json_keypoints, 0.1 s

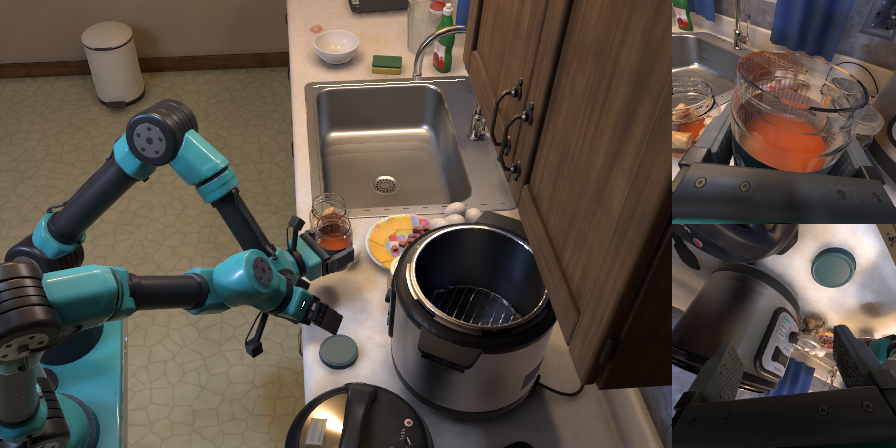R 573 -176 220, 62 4 -79, -58 69 -42, 94. L 671 98 123, 92 40 -3, 40 -92 1, 82. Camera 450 -1009 1291, 14 70 -70, 98 -20 0
{"right": {"points": [499.3, -180.8, 314.9, 606.2, -215.7, 244.5, 540.1, -136.9, 196.4]}, "left": {"points": [560.8, 49.8, 127.1, 691.1, 50.7, 123.3, 650.4, 144.4, 122.7]}}

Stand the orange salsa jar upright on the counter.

{"right": {"points": [499.1, -180.9, 314.9, 606.2, -215.8, 244.6, 540.0, -137.0, 196.5]}, "left": {"points": [558.2, 13.5, 123.8, 686.7, 8.0, 121.1, 657.2, 95.5, 120.0]}}
